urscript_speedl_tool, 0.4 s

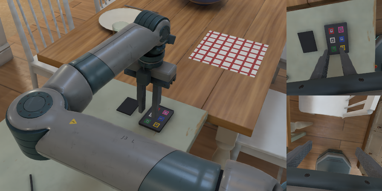R 642 467 656, 0 100 0, 88 0 -47, 128. L 26 616 670, 0 100 0, 88 0 -48, 30. Camera 666, 1 64 77, 100 -2 0

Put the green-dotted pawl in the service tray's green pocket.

speedl(in_tool([0.000, 0.000, 0.000, 0.00, 0.00, 0.00]), a=5) # right
rq_move(0) # right
speedl(in_tool([-0.002, 0.001, -0.083, 0.00, 0.00, 0.00]), a=5) # left
rq_move(69) # left
